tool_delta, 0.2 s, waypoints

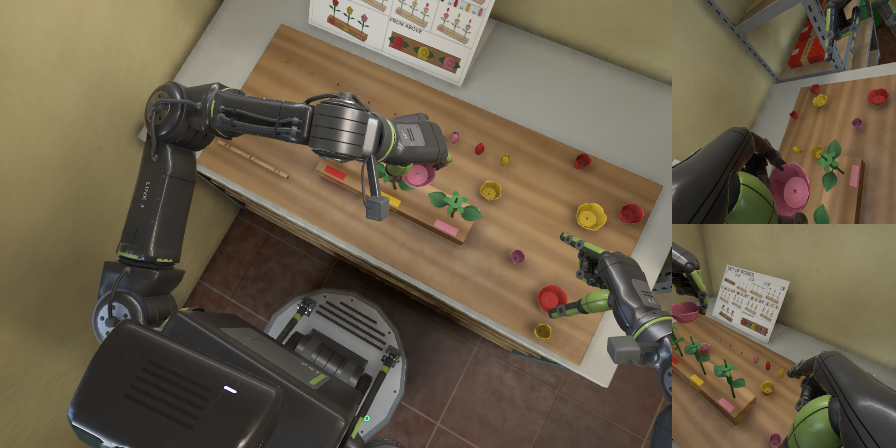R 247 740 76, -50 85 18, 21 -8 97, 72, tips 15 -12 123, 16 105 124, 6 44 74, -10 40 66, -22 39 60. L 36 712 242, -1 100 -1, -97 -1 -26, 32, tips 15 -14 124, 15 -78 125, 7 -44 69, -10 -41 62, -21 -40 56. Base. Camera 1017, -13 97 22, 99 14 0

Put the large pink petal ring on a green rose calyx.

R500500500500500500499t500500500i500500500m500500500r500499500l501500500 L513455523501500500486t500496500i500504500m500500501r500500500l500500500 B500500500
